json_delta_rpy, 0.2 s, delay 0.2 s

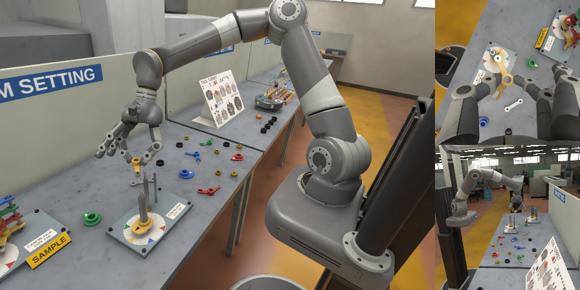R 553 241 1075, -16 40 -90, 88 47 6, 22, tips 0 -23 175, 30 98 176, 0 22 177, -30 95 176. Base. Camera 37 608 1482, 47 -73 -50, -81 -58 9

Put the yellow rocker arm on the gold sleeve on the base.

{"arm": {"position": {"x": -2.0, "y": -1.4, "z": -12.3}, "rotation": {"roll": 0.0, "pitch": 0.0, "yaw": 0.6}, "grip": 0.05}}
